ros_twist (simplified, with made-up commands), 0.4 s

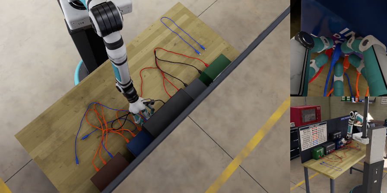R 666 105 111, 69 23 -69, 9 -97 -23, 38, tips 0 -28 146, 19 -6 144, 15 21 146, -16 22 146, -25 -10 146. Base. Camera 894 -44 1351, -27 15 -95, 37 93 4

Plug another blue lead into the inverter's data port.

twist: {linear: {x: -0.030, y: -0.011, z: 0.018}, angular: {x: 0.00, y: 0.00, z: 0.00}}
gripper: {position: 0.042}
thumb: {thumb_x: 0.000, thumb_y: 0.000, thumb_z: 0.000}
index: {index_x: 0.016, index_y: -0.005, index_z: 0.004}
middle: {middle_x: 0.000, middle_y: 0.000, middle_z: 0.000}
ring: {ring_x: 0.006, ring_y: -0.005, ring_z: 0.000}
little: {little_x: 0.005, little_y: 0.002, little_z: 0.000}
cmd_vel: {linear: {x: -0.001, y: 0.000}, angular: {z: -0.001}}
